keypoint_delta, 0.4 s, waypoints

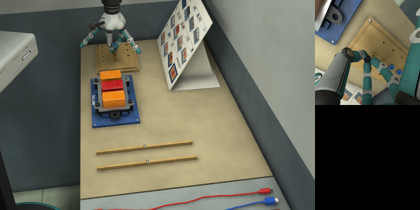R -199 805 1582, -7 100 -1, 13 1 99, 14, tips 0 -15 147, 113 -37 129, 8 12 147, -9 12 147, -110 -36 131. Base. Camera 901, -2 57 82, 100 3 0

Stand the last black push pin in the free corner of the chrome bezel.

R545503391500501502497501494t500502499i500500500m500500499r501499499l496499496 B500500500
